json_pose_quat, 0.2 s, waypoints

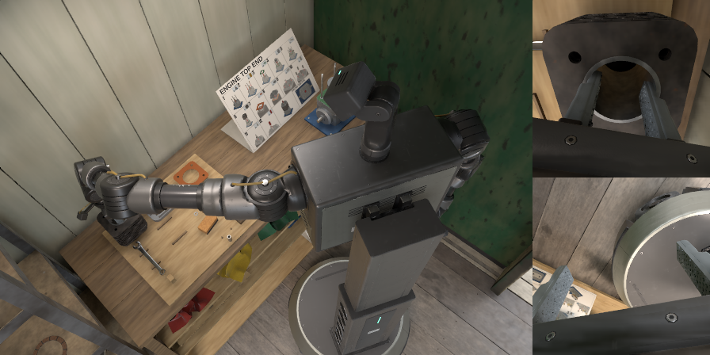R 106 -322 537, 0 0 -100, -97 26 0, 110. L 391 745 975, 0 0 -100, 97 24 0, 41. Base. Camera -460 336 2332, 52 -8 -85, -29 -95 -9
{"right": {"position": [0.106, -0.322, 0.537], "rotation": [0.001, 0.609, -0.793, 0.000], "gripper": 0.110}, "left": {"position": [0.391, 0.745, 0.975], "rotation": [0.001, 0.616, 0.788, 0.002], "gripper": 0.041}, "base": [0.000, 0.000, 0.000]}

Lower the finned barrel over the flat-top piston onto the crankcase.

{"left": {"position": [0.396, 0.736, 1.004], "rotation": [0.001, 0.626, 0.780, 0.001], "gripper": 0.070}, "base": [0.000, 0.000, 0.001]}
